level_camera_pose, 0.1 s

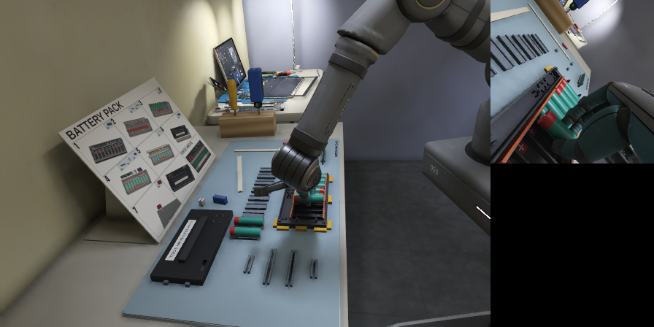R 87 434 674, 15 96 22, 20 -25 95, 14, tips 13 25 105, 18 51 106, 3 52 106. Base. Camera 481, -5 45 89, 99 12 0
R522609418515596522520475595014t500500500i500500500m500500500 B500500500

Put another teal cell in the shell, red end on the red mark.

R521610419516596522520475595000t501513496i499492498m500496498
